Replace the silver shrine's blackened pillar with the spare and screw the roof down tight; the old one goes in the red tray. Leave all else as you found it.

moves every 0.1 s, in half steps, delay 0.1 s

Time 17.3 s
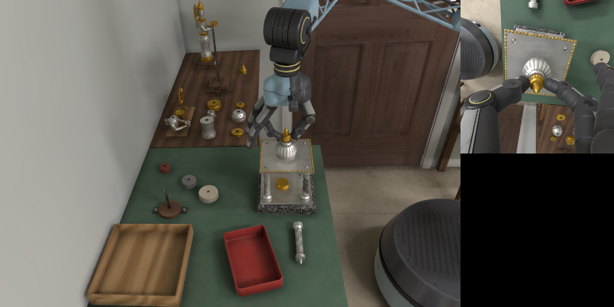C538 R522651452500600500400500493020t500476675i530595677m500520677r470594676e588578547

R501504501500412500500
R501504501500416500500
R501504501501442499500
hold
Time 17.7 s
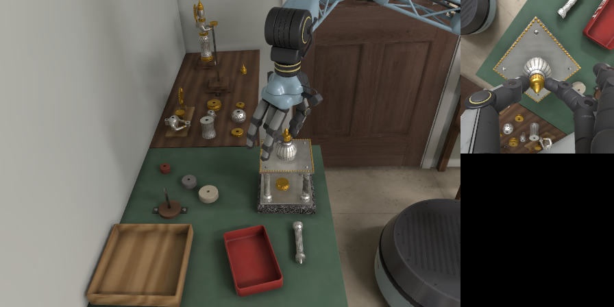C538 R522651451499600499419499442020t500477675i530595677m500520677r470594676e587583548

hold
hold
R500500500500500500500
hold
hold
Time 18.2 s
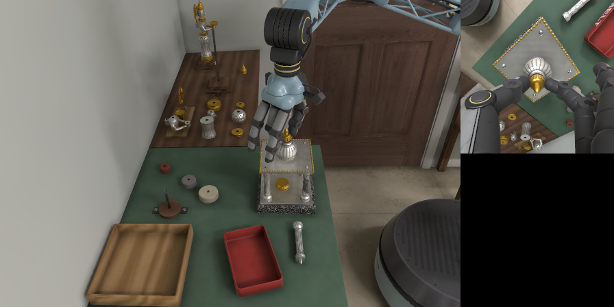C538 R522651451500600500426500433020t500477675i530595677m500520677r470594676e586584548

hold
R500500500500500500500
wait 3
R500502503500504500500t500507498m500491497
R500504503501508499500t500502499m500497499
R500504503501516499500t500499500m500501500
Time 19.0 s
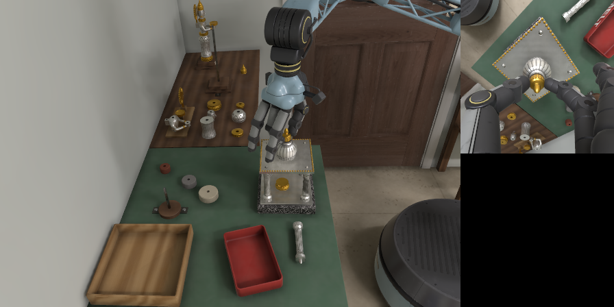C538 R522651451499600500425499433020t500477675i530595677m500520677r470594676e586584548

R499504501501528499500
R499502501500552500500t500499500
R500500500500574500500t500499500m500501500
R500500500499586501500t500497500m500503500
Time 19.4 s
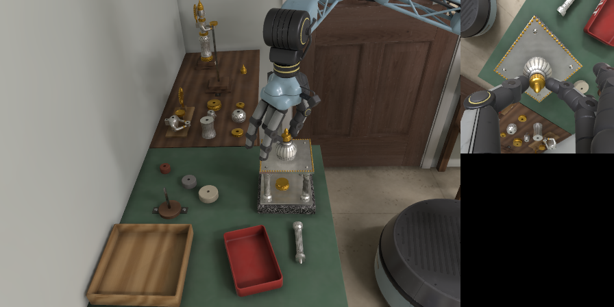C538 R522651452500600500413500451024t500475675i530595677m500522677r470594676e587582547

R500498500499590501500t500495500
R501500501500590500500
R501498501500590500500i500505497m500502500r500506497
R501500501500588500500i500517491m500502500r500516491e509476495
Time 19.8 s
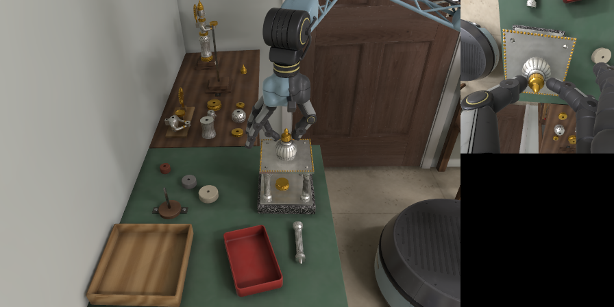C538 R522651452500600500401500512030t500471675i530595677m500525677r470594676e589576546

R501498501499588501500i500523486r500517491
R500500500499588501500i500521486m500502500r500516490
R501498499500590500500r500514491
R501498499500590500500t500500501i500508493m500501501r500513491
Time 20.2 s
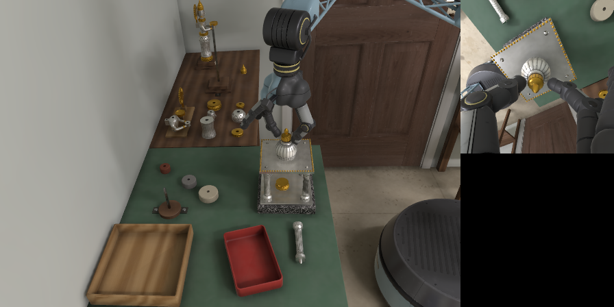C538 R522651452500600500427500568033t500470675i530615665m500527677r470611667e591570545

R500498500500590500500i500505495r500509493
R501498501500590500500i500504497r500504496
R501498501500592500500r500502498
R501500501501592501500r500504497
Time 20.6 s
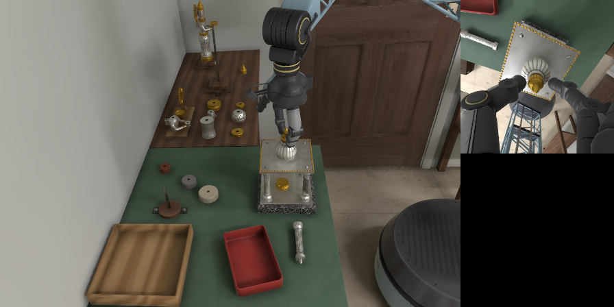C538 R523651452501600500483500599035t500470676i530623658m500528678r470622659e593562541

R500498500501592501500
R501498499499592501500r500503497
R500498500499592501500
R501498501500592500500
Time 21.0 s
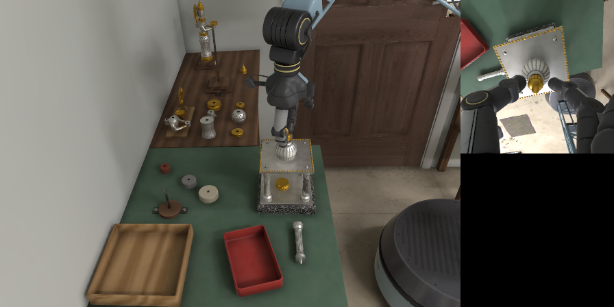C538 R523651452500600500547500588035t500470676i530625657m500528678r470625657e597554537

R500498500500594500500
R501500499500594500500
R501498499500594500500
R500498500500594500500
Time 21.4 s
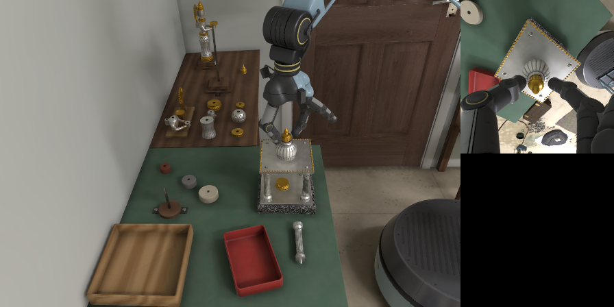C538 R523651452500600500592500539035t500470676i530625657m500528678r470625657e600547531

R499498499500596500500
R499498499500596500500
R500498500500598500500
R500498500501598501500
